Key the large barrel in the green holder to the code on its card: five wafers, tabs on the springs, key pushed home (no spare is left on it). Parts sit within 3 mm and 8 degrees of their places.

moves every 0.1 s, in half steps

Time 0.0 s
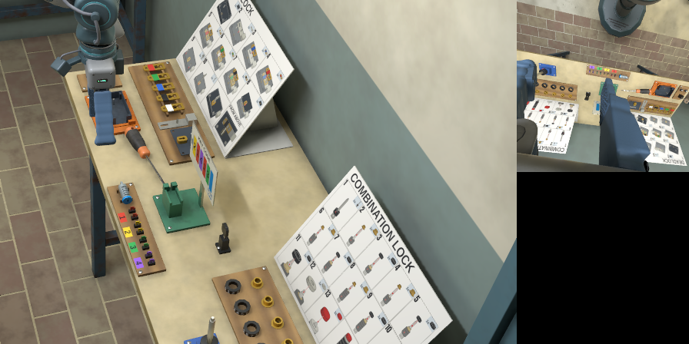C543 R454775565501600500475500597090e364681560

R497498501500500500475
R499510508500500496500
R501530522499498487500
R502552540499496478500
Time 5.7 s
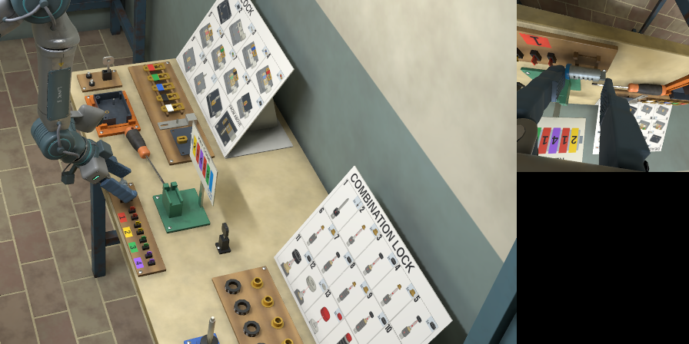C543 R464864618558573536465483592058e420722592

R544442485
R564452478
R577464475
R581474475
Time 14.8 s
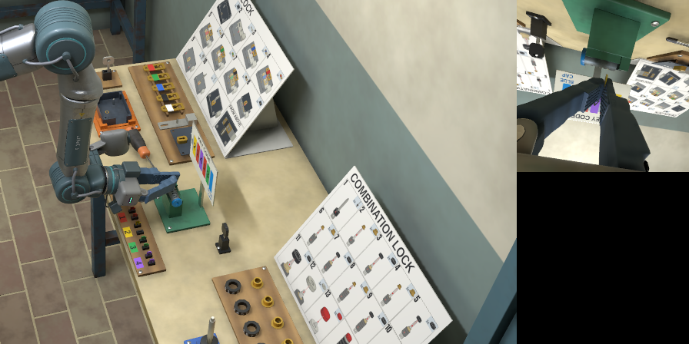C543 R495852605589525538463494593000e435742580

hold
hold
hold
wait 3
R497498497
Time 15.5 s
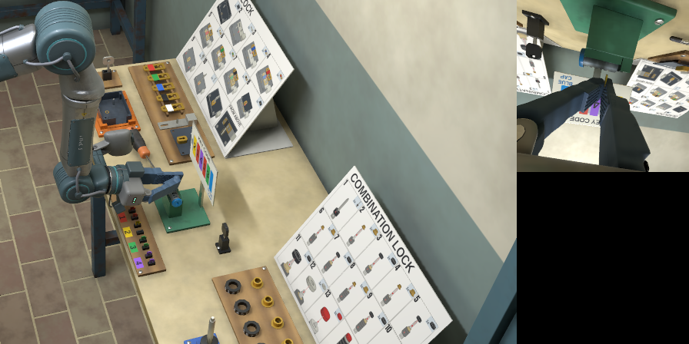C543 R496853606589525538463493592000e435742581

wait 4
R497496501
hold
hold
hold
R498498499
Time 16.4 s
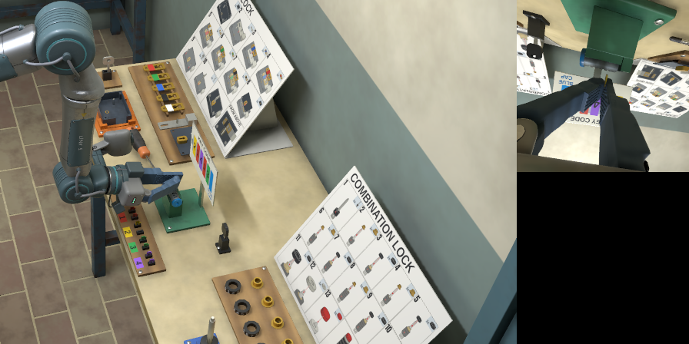C543 R496853605589525538463493592000e435742580

R498500499501500503500
R498502499
R497502501
R497504501
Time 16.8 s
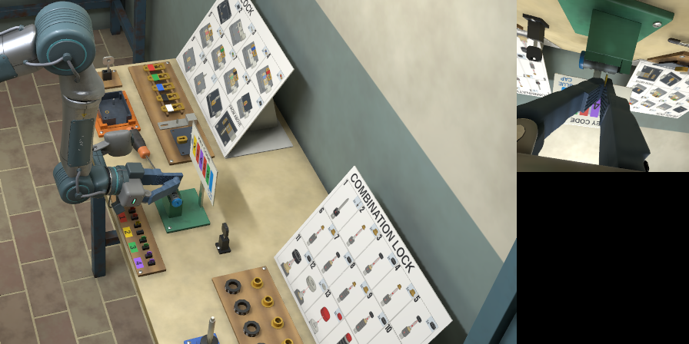C543 R496853605589526538463493592000e435742580

R498506499
hold
hold
hold
R497498501500500500510
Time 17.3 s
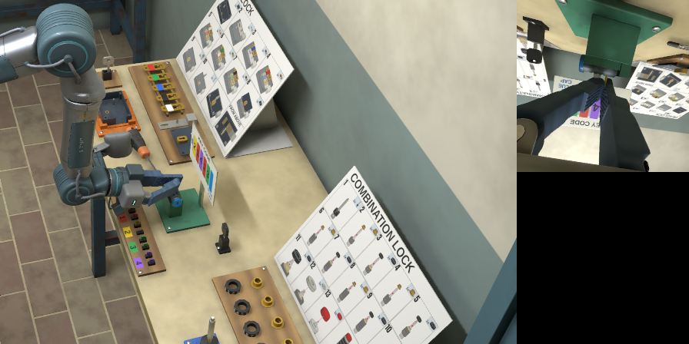C543 R496854605589526538463493592000e436743580

R497498501500500500503
hold
hold
hold
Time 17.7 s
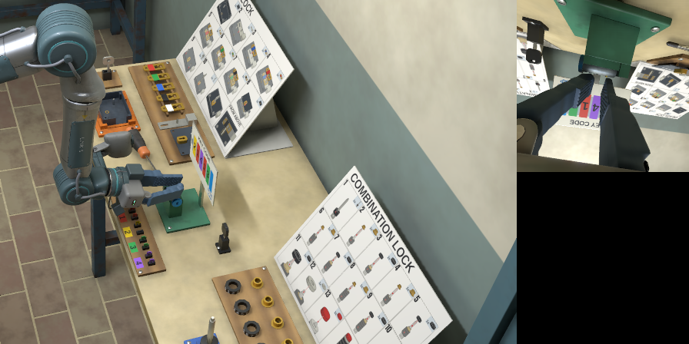C543 R496855605589526538463493592015e436743581

hold
hold
hold
hold
R485484493
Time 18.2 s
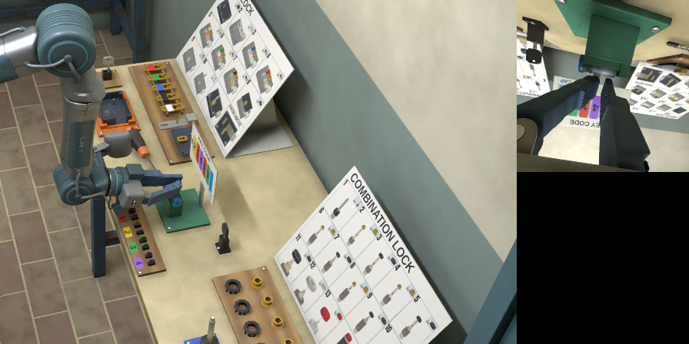C543 R496854605589526538463493592008e436743581

R470474484499500497500
R447494472495500498503
R430524465493502497503
R428544461493502497500
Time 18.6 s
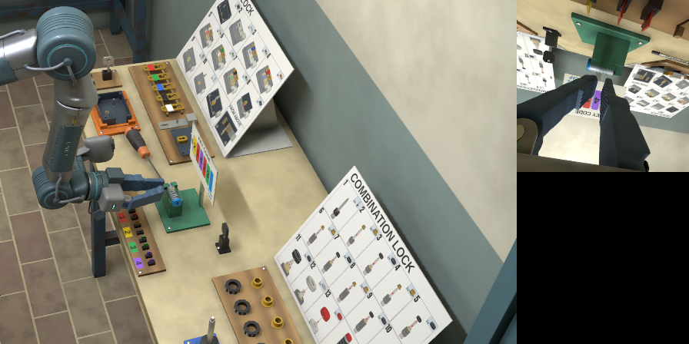C543 R484856599589526536463497593011e436744578

R435552464493502497496
R452550474
R472540485
R488520492
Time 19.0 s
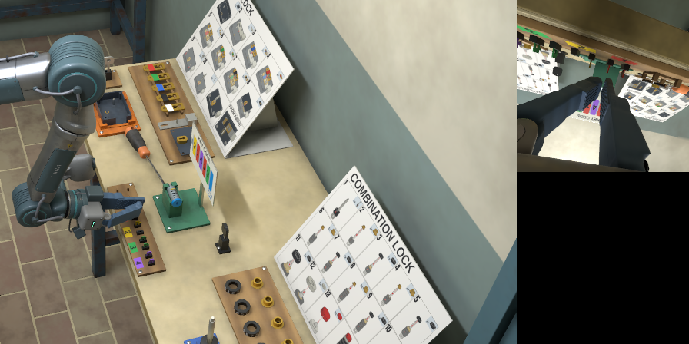C543 R475866594590526535464500593004e441757576

R495506498
hold
hold
hold
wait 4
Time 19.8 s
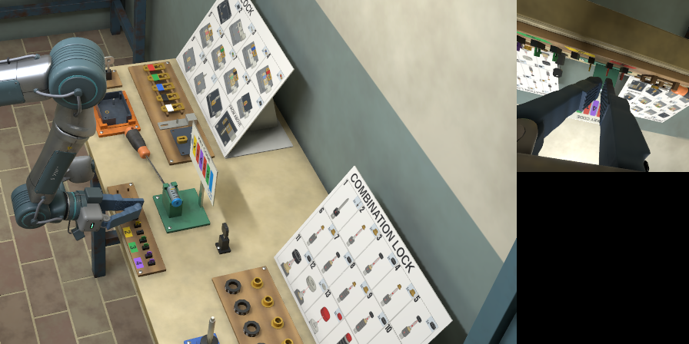C543 R475866594590526535464500593004e441759576

R500504500498500499500
R499510502
R497512501
R498510499
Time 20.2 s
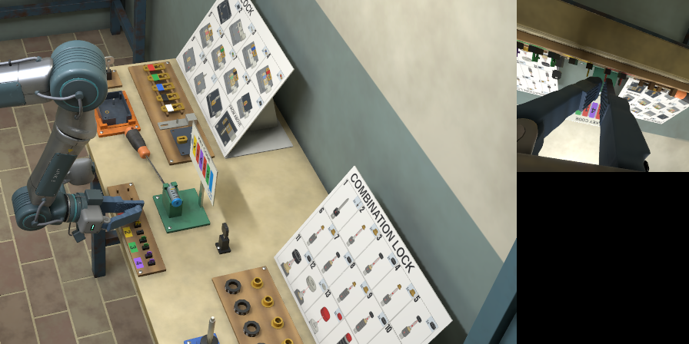C543 R475868595590526535464500593004e442761577

R499508497
R499504497
hold
hold
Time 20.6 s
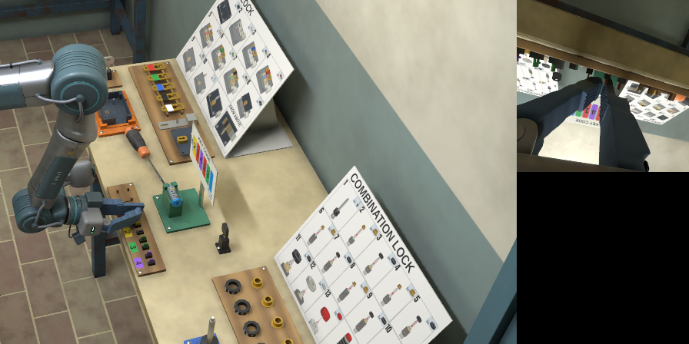C543 R476870594590526535464500593004e442762576

R497498501500500500495
hold
R498498499
hold
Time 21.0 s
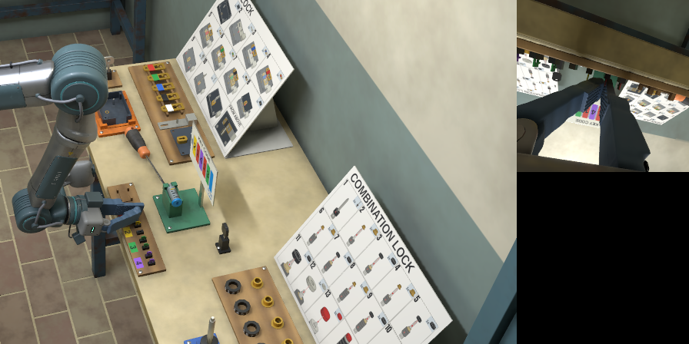C543 R475870594590526535464500593001e442762576

hold
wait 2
R498474499
R502450501
R521432512502500501500
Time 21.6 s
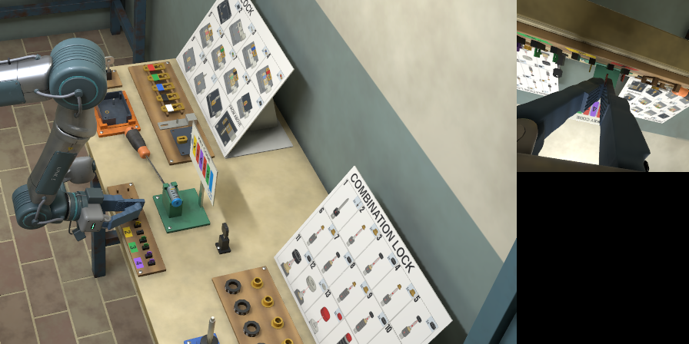C543 R476865594590526535464500593000e441757576

R546430525506498501500
R568440535507498503500
R580456538507496503500
R572478534
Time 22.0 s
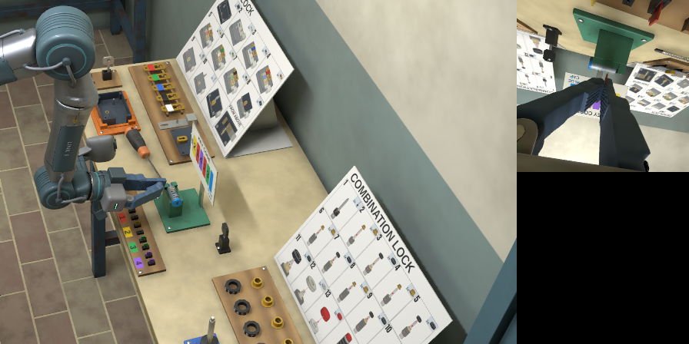C543 R487853600589526537463496593000e436742577

R553496524
R527500512
hold
hold
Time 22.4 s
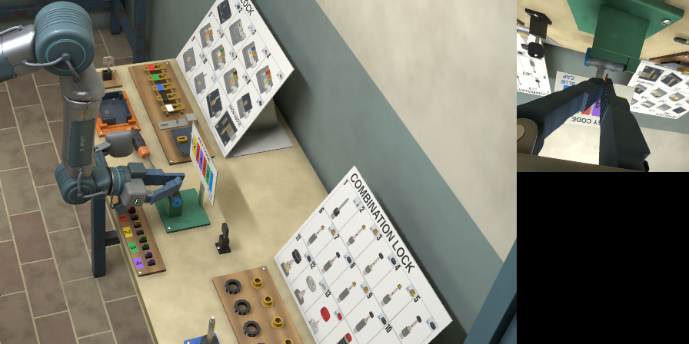C543 R497852604589526538462495592000e435741579

hold
hold
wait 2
R498500499502500501500
R499502497505500502500
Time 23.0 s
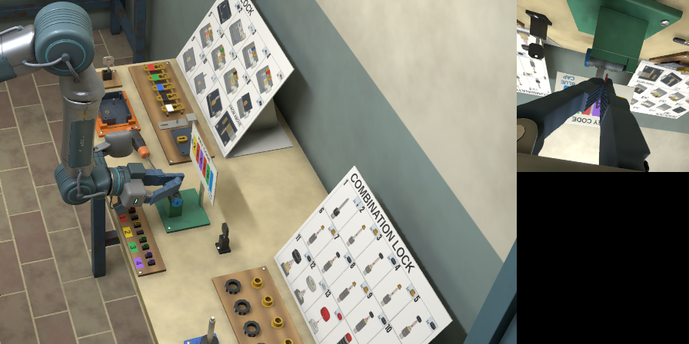C543 R497853604589526539462494592000e435741579

R499504497
R496504498
R496504500
R497506501
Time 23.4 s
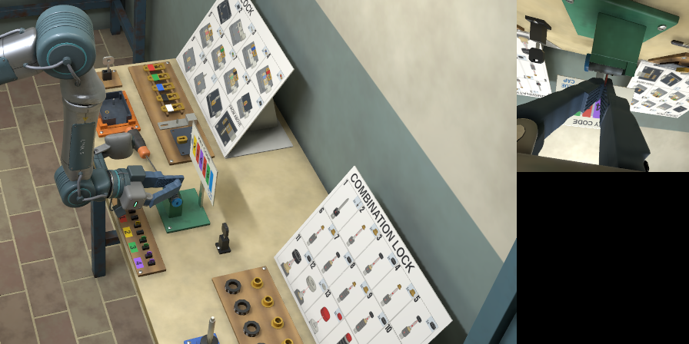C543 R497854604588526539462492592000e436743578

hold
R498500499
hold
hold
R498496499500502500510
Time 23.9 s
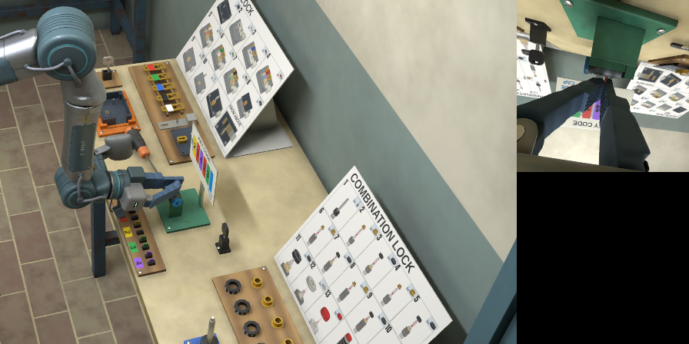C543 R497855604588526539462492592000e436743578

R498496499500502500503
hold
hold
hold
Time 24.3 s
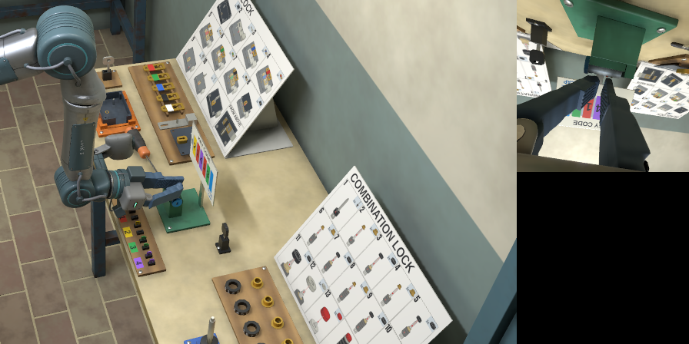C543 R497855604589526538463492592008e436743579

hold
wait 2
R494484489
R490474474500500500503
R482482448498500499503
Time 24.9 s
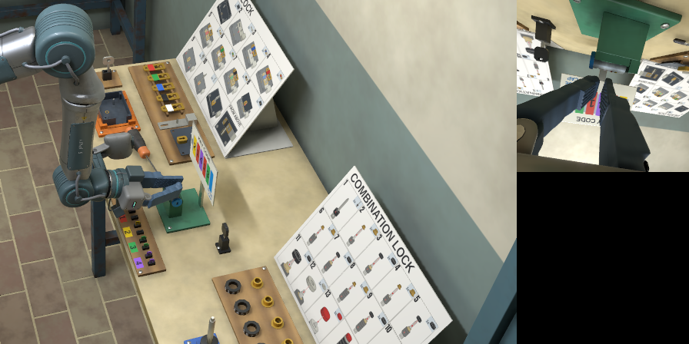C543 R496852601589526538463492592008e436741576

R476498426496500498503
R477514413496500498503
R480524412496502498496
R484530414495502496500
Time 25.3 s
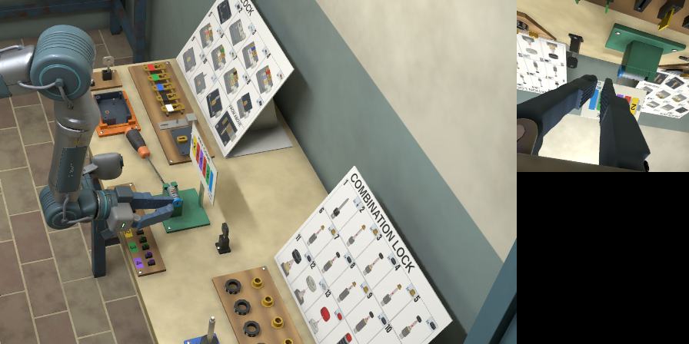C543 R492855584589526537463495593011e438743560

R483532416495502496500
R485532417495502498500
R486530424
R489530447498500499500
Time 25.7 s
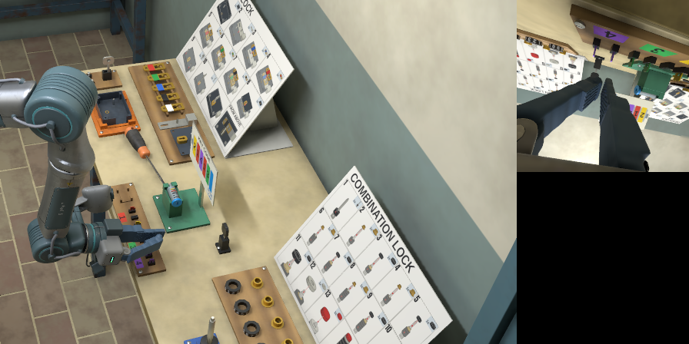C543 R489862566590526535464499593004e439751541

R491528470
R496516489
hold
hold
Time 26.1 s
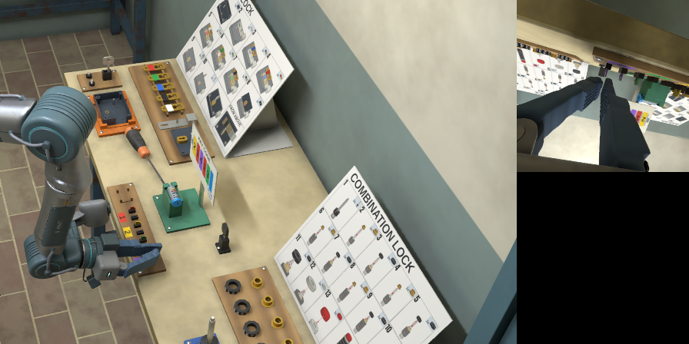C543 R488866562590526535464499593004e440756537

hold
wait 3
R498496504
hold
hold
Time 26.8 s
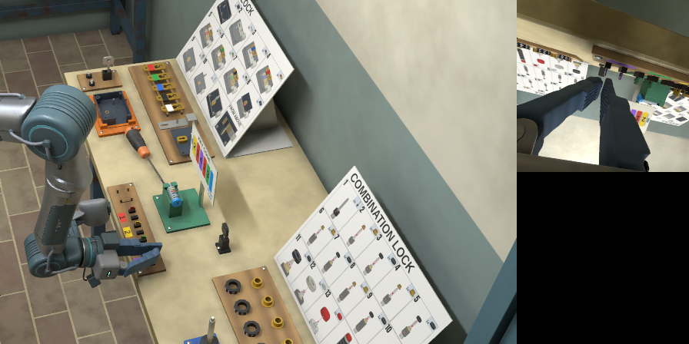C543 R488866562590526535464499593004e440756537

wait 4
R496500498498500499500
R497502497
R496504498
R497506501
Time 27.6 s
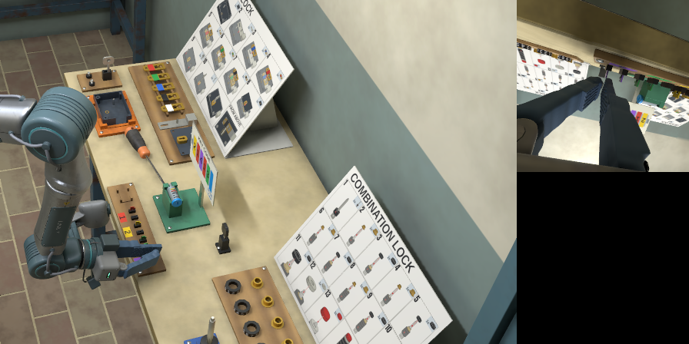C543 R488867561590526535464500593004e440756536

R497510501
R497510501
R497508501
R500504500
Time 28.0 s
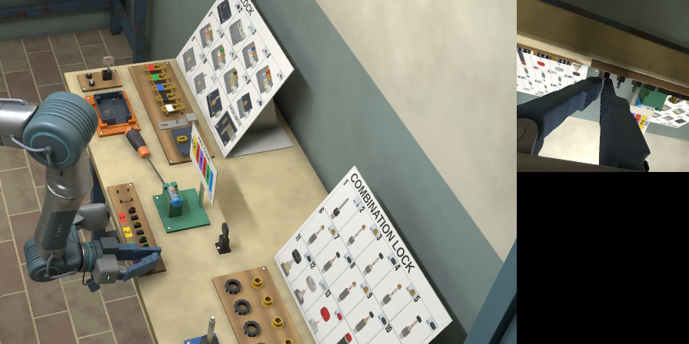C543 R488869561590526535464500593004e440759536

hold
hold
R497496501500500500495
hold
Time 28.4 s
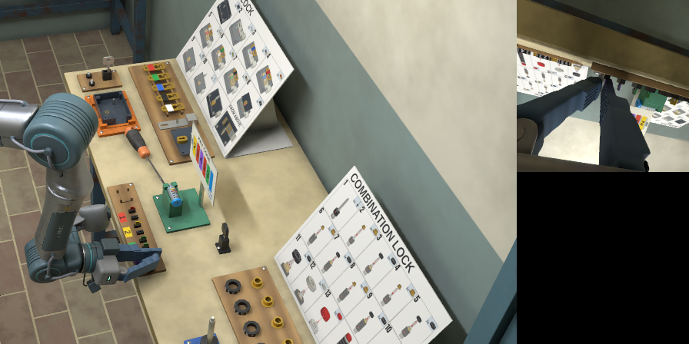C543 R488870561590526535464500593002e440759536

R497498501
hold
hold
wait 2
R497476501
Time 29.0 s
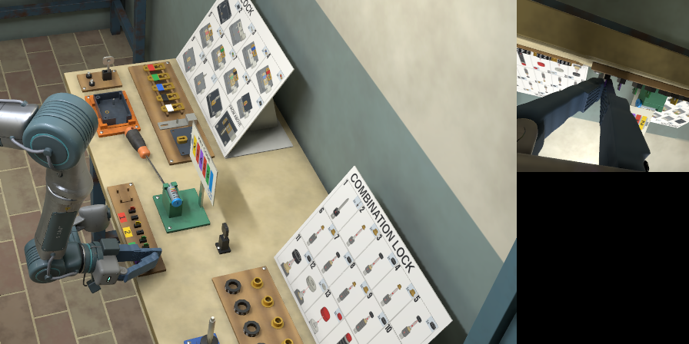C543 R488870561590526535464500593001e440759536

R498454505
R499438526
R501440553502500501500
R504454580
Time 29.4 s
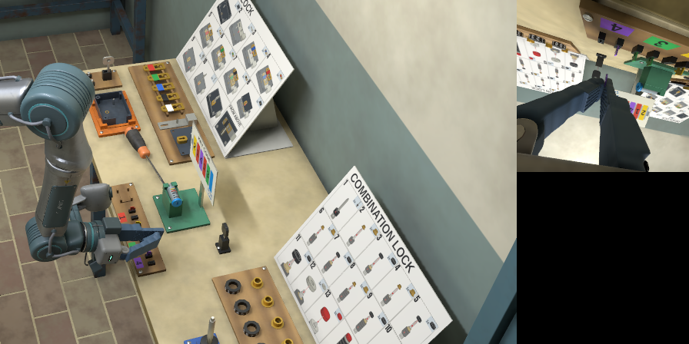C543 R488859566590526535464499593000e439748543

R507470597504498500500
R508478604506498501500
R506480604506498501500
R511480599504498502500
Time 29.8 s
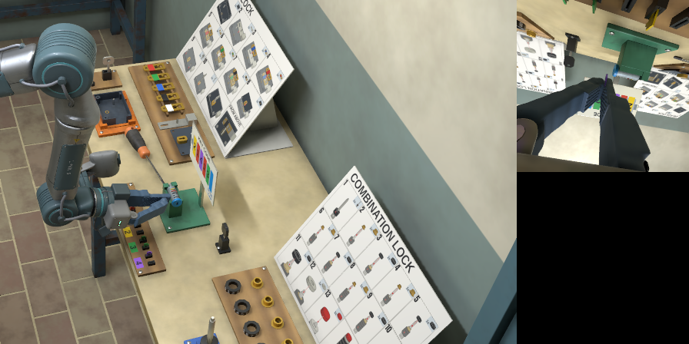C543 R491853591589526537463495593000e438743565

R518484591502498501500
R529492563
R535500535
R524502511
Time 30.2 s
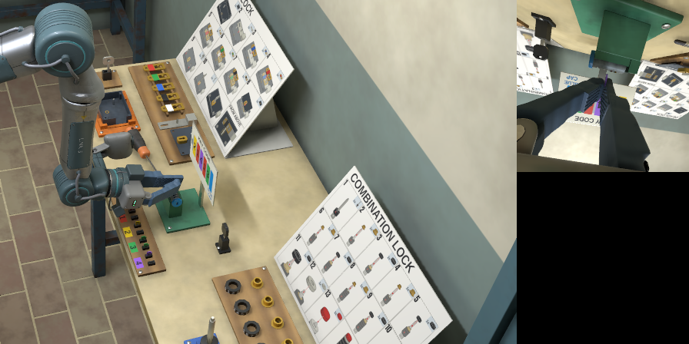C543 R497853603589526538462494592000e436741578

R506500501
hold
hold
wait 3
R499498497
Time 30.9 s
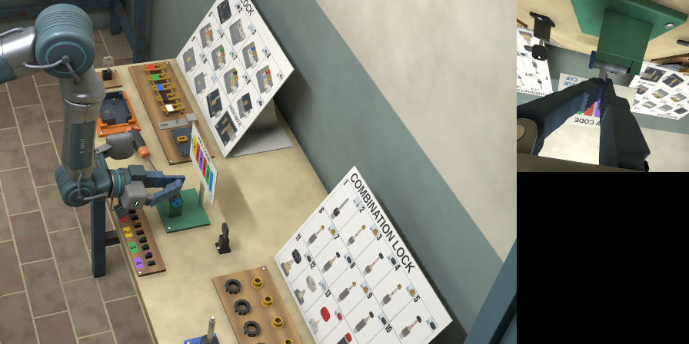C543 R498853603589526538462494592000e436742578

hold
R498498499
hold
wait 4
R498498499504500502500
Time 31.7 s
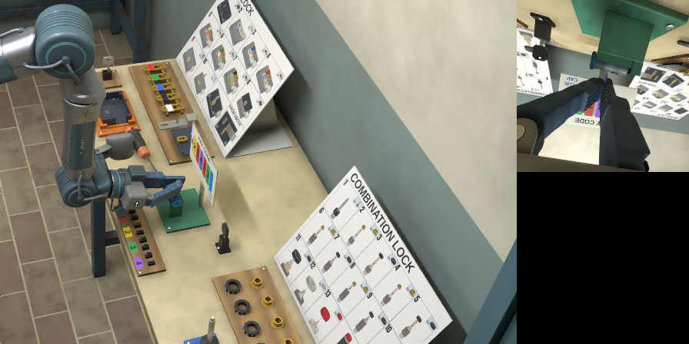C543 R498853603589526538462494592000e436742578

R496498498507500503500
R497500497510500502500
R497502497
R498504499
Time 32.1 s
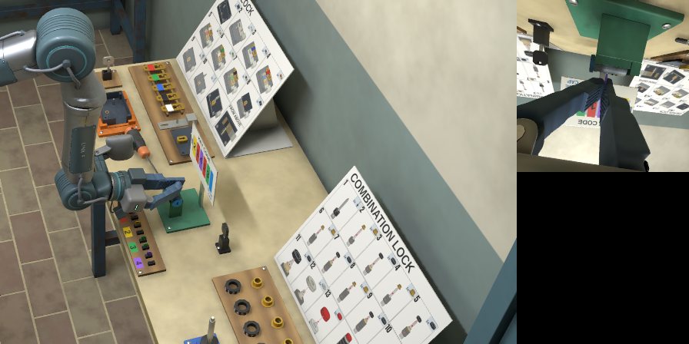C543 R497854602588525539462489592000e436743576

R497504501
R497502501
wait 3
R498496499
hold
hold
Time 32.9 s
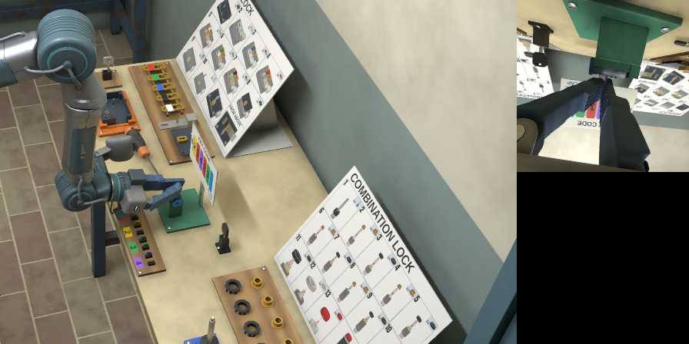C543 R497854602588525539462489592000e437744576

hold
R498496499500500500510
R498496499500500500503
hold
hold
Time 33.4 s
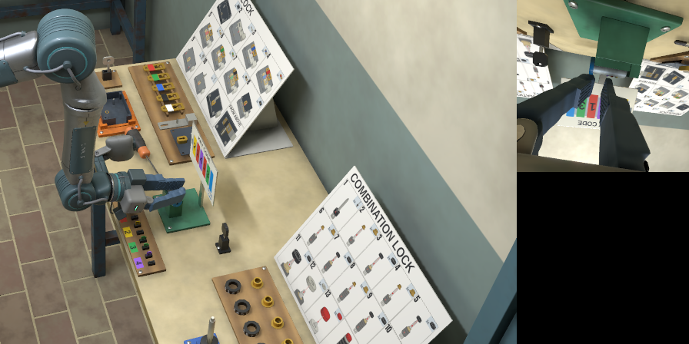C543 R497854602588525539462489592010e437743576

hold
hold
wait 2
R484484497498500499500
R465476495496500498503
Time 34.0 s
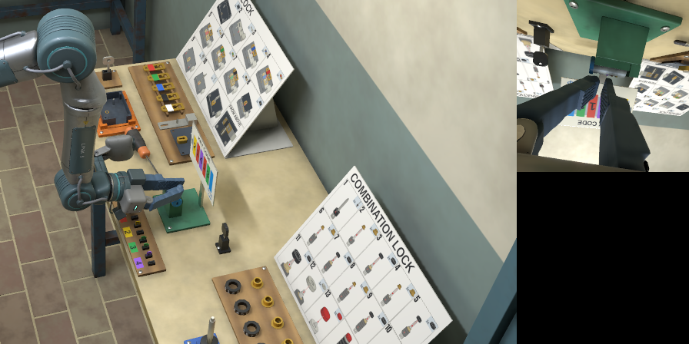C543 R496853602588526539462489592008e436742576

R440494493495502498503
R421526491491502496503
R416546491489502495500
R423554492489502495496
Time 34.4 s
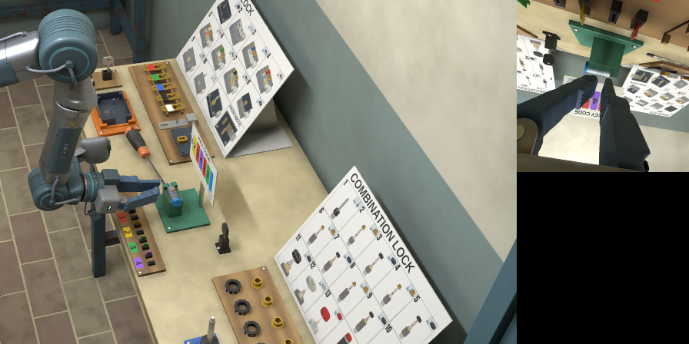C543 R482857600589526536463496593011e437747580

R443550495493502497500
R466540498
R484522497498500499500
hold
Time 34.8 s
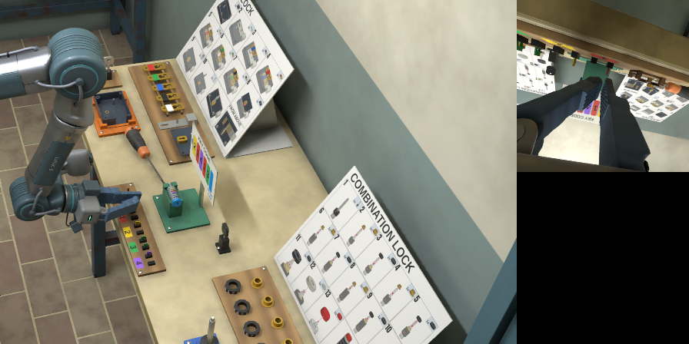C543 R473866599590526535464500593004e440759583

hold
hold
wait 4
R499500502
R499502502
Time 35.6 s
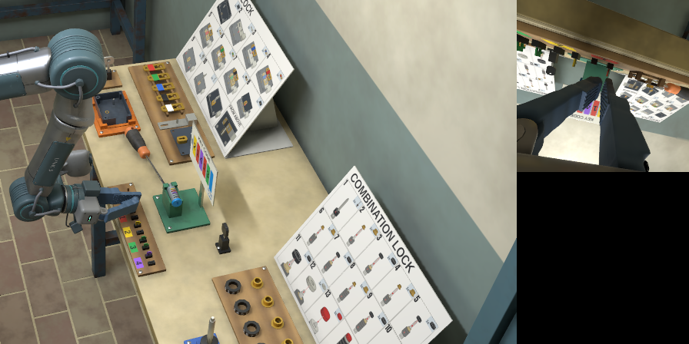C543 R473866599590526535464500593004e440759583

R499504502
R497508501
R497510501
R498510499
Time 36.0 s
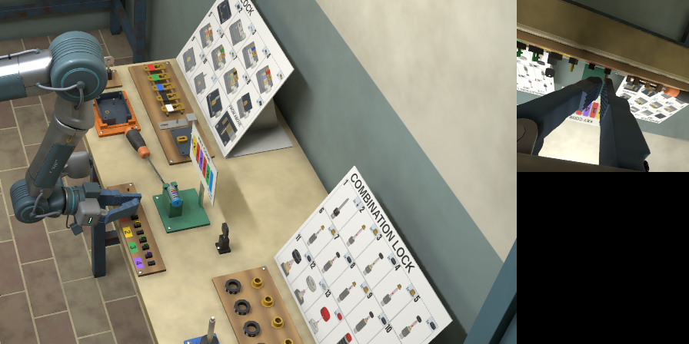C543 R473868600590526535464500593004e440761584

R498506499
R499504497
hold
hold
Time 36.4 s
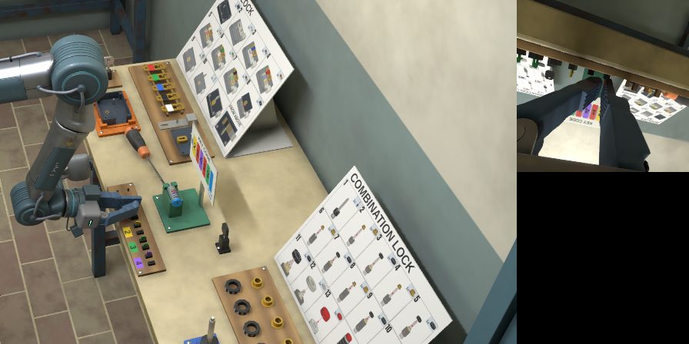C543 R474870600590526535464500593004e441763584

R498498499500500500495
hold
hold
hold
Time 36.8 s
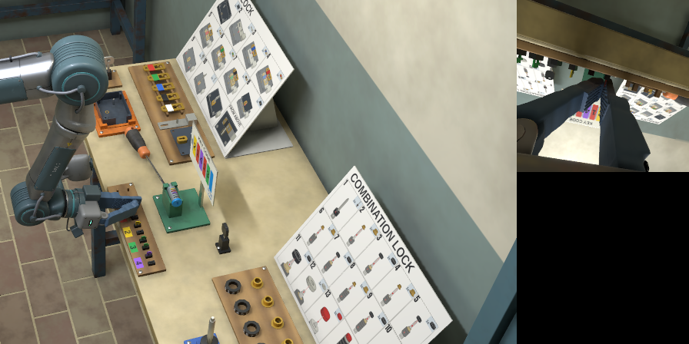C543 R474870599590526535464500593001e441763584

hold
hold
R497480501
R500460500
R510440498
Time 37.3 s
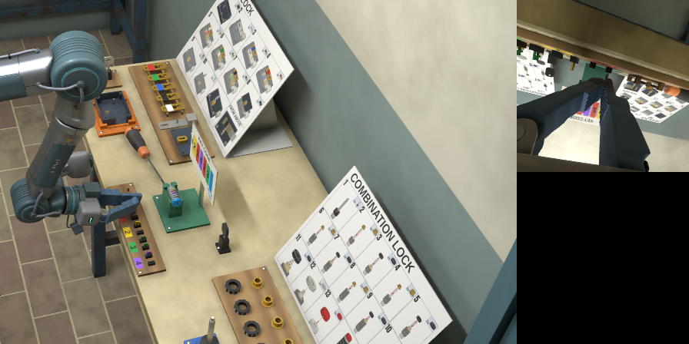C543 R474866600590526535464500593000e440759583

R523436497502500501500
R549444498505498502500
R571458497510498502500
R579470500507498503500
